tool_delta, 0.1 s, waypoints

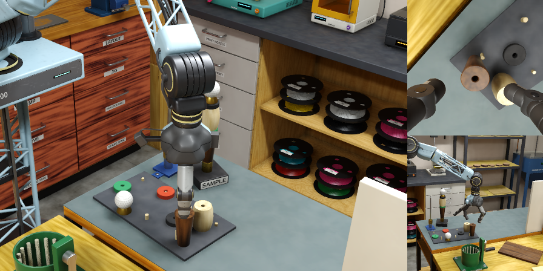R -9 740 1058, 0 100 1, -3 -1 100, 68, tips 0 -47 176, 30 125 157, 0 45 178, -30 125 157. Base. Camera 1760, 2 49 87, 100 -4 0

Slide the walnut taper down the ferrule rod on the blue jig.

R500501512501499501501t500500500i500500500m500500500r500499500 B500500500
